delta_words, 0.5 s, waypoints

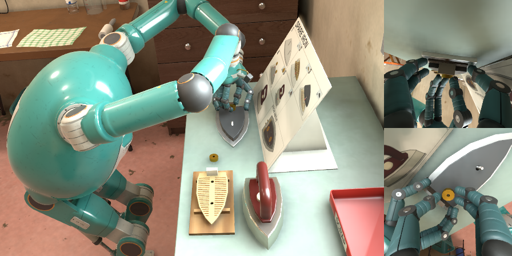R 54 781 1183, 1 100 -1, -66 0 -75, 25, tips 0 -22 145, 12 21 146, -12 20 147. L 55 807 1212, -13 61 -78, 99 9 -9, 76, tips 0 47 146, 12 -47 147, -12 -46 146. Base. Camera 830, -6 59 81, 100 9 0

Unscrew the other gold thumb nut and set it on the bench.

R right 1 near 1 tipaway 1 cw 64 close 1t500501500i500500500m500500500 L left 1 down 7 away 1 tipaway 0 close 15t500476497i500541491m500500500
